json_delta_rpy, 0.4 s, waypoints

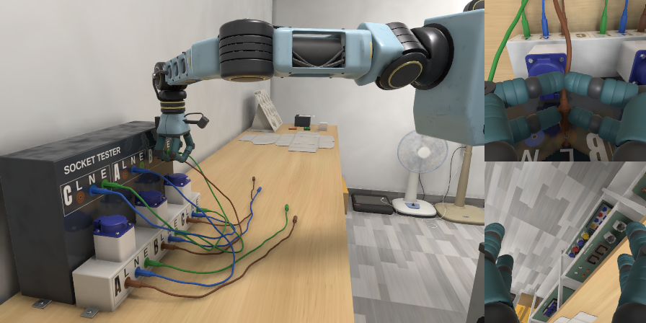R 346 -249 358, 0 0 -100, 0 100 0, 112, tips 19 -66 131, 19 66 131, -19 66 131, -19 -66 131. L 376 613 176, -1 -1 -100, -84 54 0, 0, tips 19 5 108, 19 -7 108, -19 -11 107, -19 10 107. Base. Camera -498 688 416, 93 -27 -26, -27 -96 0

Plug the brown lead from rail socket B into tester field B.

{"right": {"position": {"x": -0.2, "y": -0.2, "z": 0.0}, "rotation": {"roll": 0.1, "pitch": 0.0, "yaw": 0.0}, "index": {"index_x": 0.0, "index_y": -0.1, "index_z": 0.0}}, "left": {"position": {"x": 4.5, "y": 7.5, "z": 0.2}, "rotation": {"roll": 0.2, "pitch": 0.0, "yaw": 0.0}, "thumb": {"thumb_x": 0.0, "thumb_y": -8.1, "thumb_z": -6.3}, "index": {"index_x": 0.0, "index_y": 13.1, "index_z": -10.9}, "middle": {"middle_x": 0.0, "middle_y": 11.9, "middle_z": -8.8}, "ring": {"ring_x": 0.0, "ring_y": -11.4, "ring_z": -8.6}}}
